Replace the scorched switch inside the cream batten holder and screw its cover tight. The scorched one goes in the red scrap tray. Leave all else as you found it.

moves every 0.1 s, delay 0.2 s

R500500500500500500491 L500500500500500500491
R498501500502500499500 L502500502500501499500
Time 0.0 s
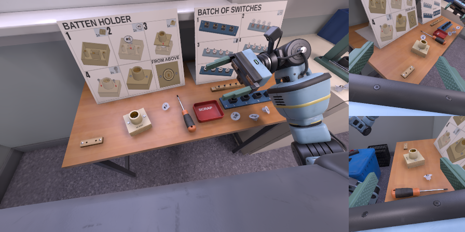C557 R530561321405522477473488596110e606591273 L393550276565528570574497433110e377589186

R496503499504499498477 L504500504499502497477
R492507497508498496500 L509499507497503494500
R488511496512497493472 L514498511496505491475
R486514496515496491500 L520497516494507489500
R485516496517494490490 L524496519492509487497
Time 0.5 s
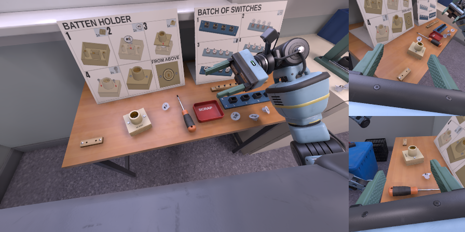C557 R526564320408530477470479593065e605591274 L397550280571525566570488429064e375588188

R485518495519492489500 L531496522488512485500
R485519495521491487500 L538494525485514483500
R487517496520490487500 L538493524483514484500
R490514497517490489500 L535494520483512488500
R491512497515490489500 L533495517484511491500
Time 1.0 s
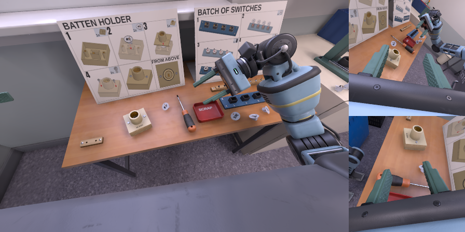C557 R518573317421557480450457575055e602587280 L415547292589515543545454423061e365577201

R492511497515490489500 L532496515484510493500e493482534
R493510497515489489500 L531497515483508496500e501497540
R493510497514488489500 L534496514483508498500e509509546
R493509497515486487500e491484516 L539494515485505503500e510503548
R494508497516483485500e494474519 L544492516487501510500e509491548
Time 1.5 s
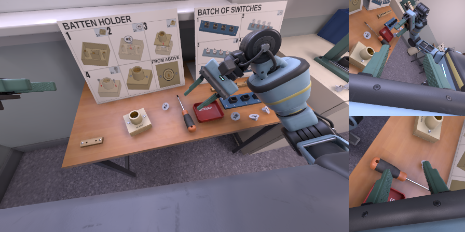C557 R514579315439578484427452549055e598582286 L433545300596515521526427437061e363570221

R497506497516481483500e496464521 L545492516491496515500e507481544
R498504498514480483500e497457521 L542493515496492519500e506475540
R499501498512479483500e494453521 L532494514499487520500e506472533
R501499499511479482500e491453519 L522494513501483518500
R501496499510479482500e486454517 L509493512504481515500
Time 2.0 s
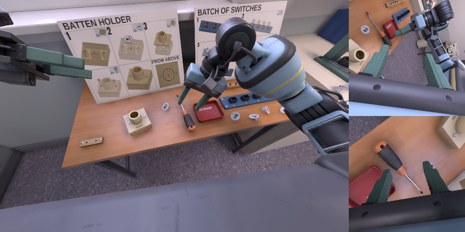C557 R512582314471595492404471506055e594563297 L454542309586544526551429452061e368561244

R500494499508480483500e483457514 L499493511505481512500
R500495499505484487500e486465509 L495494508505484508500
R500497499503490492500e490474505 L494495505504489504500
R500498499501495496500 L496497503
R500499500
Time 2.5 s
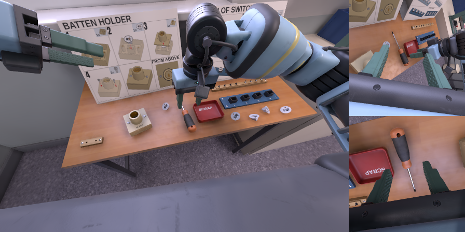C557 R512580314498600500403498475055e588544303 L456539314565556551575444466061e368552249

L500500500500499500500
hold
L500500500500500500500
L500500500
R500501501500500500497
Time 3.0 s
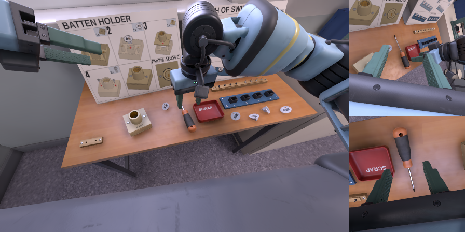C557 R512580314500600500404500472055e587541304 L455538314563556554577444468061e368551249

R500506503
R499513505500500500492
R499524510
R499533513500501500497
R499536512
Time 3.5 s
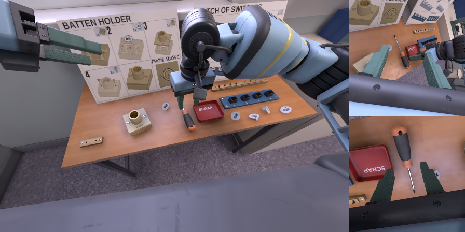C557 R512585316500600500404500472046e587544304 L455538314563556554577444468061e368551249

R499533509
R499528505
R500523502
R500516500
R500511500
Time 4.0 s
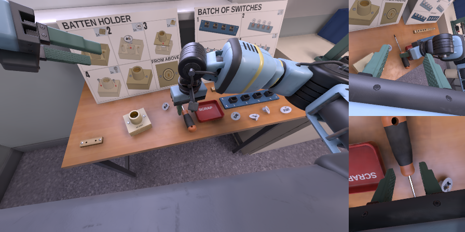C557 R512602321500600500404500473043e586552303 L455538314563556554577444468061e368551249

hold
hold
R500500500500500500460
R500500500500500500460
R500500500500500500465
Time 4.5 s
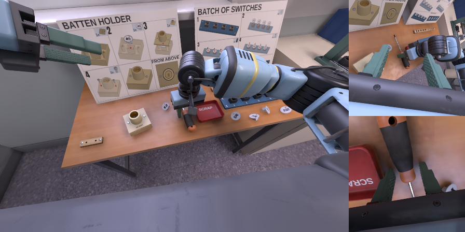C557 R512605321500600500404500473042e586554302 L455538314563556554577444468061e368551249

hold
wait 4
R500492500 L501501500
R500482500 L503502501
R498470501501503502500 L506503502
R496462502501507504500e502479502 L508503502
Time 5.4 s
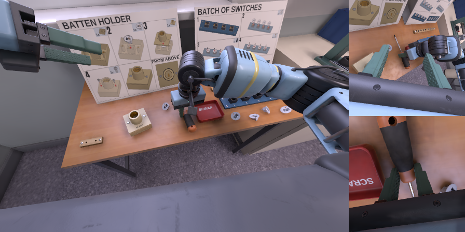C557 R512603321500600500404500473026e586552303 L455538314563556554577444468061e368551249

R491464505503514509500e505484500 L509504502
R486471507504521514500e508494498 L510505502
R483478508503526517500e510501497 L510505503
R481480510502529520500 L509504503
R480480510500529521500 L509504502
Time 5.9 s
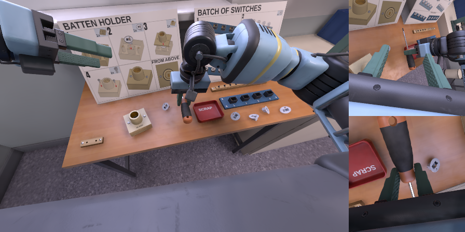C557 R507586323485599507401485498026e589547303 L460541316563556554577444468061e370553253

R481480509499528522500 L509505502
R481479510497527523500 L510505502
R481479510495526524500 L510505503
R481479509493525525500 L509505503
R481479509492524526500 L509504502
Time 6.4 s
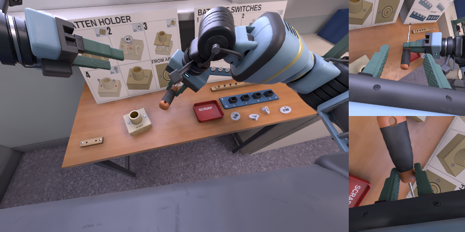C557 R497575328454586522427449546026e594552300 L465543317563556554577444468061e374554257

R482479509491522526500 L509504502
R485481508490519524500 L508504502
R489485506492513518500 L506503502
R492490504495508512500 L504502501
R496495501498504506500
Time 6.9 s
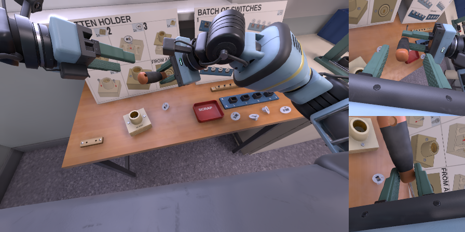C557 R487564333430563533479438575026e595561298 L470546318563556554577444468061e376555260

R499499500
R500500500 L500500500
hold
L501501501
L504505504
L509510508
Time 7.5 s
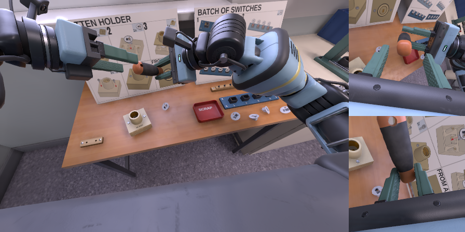C557 R486562334427559535488438578026e594562298 L470546318563556554577444468061e377556260

L516517513
L520522517500499501500
L521521518
L519517516
L513512511
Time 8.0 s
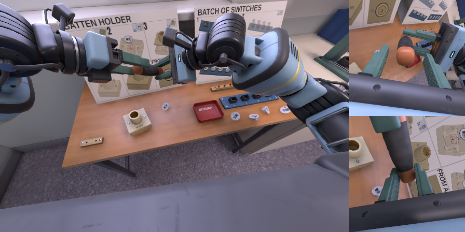C557 R486562334427559535488438578026e594562298 L478554325562557554577445468061e384561266

L508508507
hold
L501501501
hold
L500500500500500500460
